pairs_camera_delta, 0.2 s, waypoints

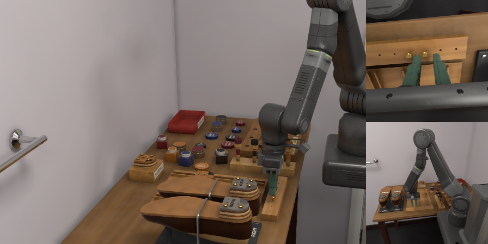R 266 197 1496, 4 94 35, -30 34 -89, 19. Base. Camera 783, -4 -94 -35

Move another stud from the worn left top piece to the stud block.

position x=-14 y=-35 z=-40 | base forward=+0 left=+0 turn_left=+0.0
